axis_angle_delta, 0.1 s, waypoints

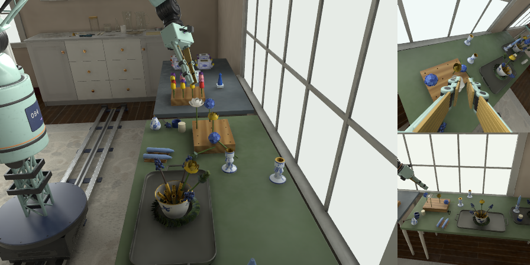R 875 -52 279, 26 -56 -78, -62 -72 31, 20. Base. Camera 849 -1296 689, 4 88 -48, 100 -6 -3

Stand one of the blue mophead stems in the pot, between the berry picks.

position: 0.8 5.0 -5.0; rotation: 0.06 -1.00 -0.03 11.0
base: 0.0 0.0 0.0
